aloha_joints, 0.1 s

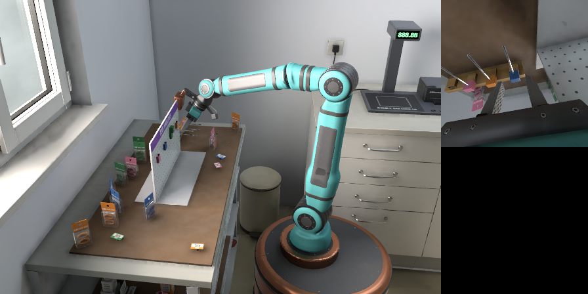R joints 17 -9 116 18 42 -32, 657 -131 925, 55 5 -83, -9 100 0, 42. Camera 76 1535 1768, 21 -85 -48, -97 -24 -1
[0.292, -0.151, 2.028, 0.316, 0.732, -0.563, 0.38]

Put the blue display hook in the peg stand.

[0.290, -0.141, 2.031, 0.324, 0.724, -0.578, 0.38]
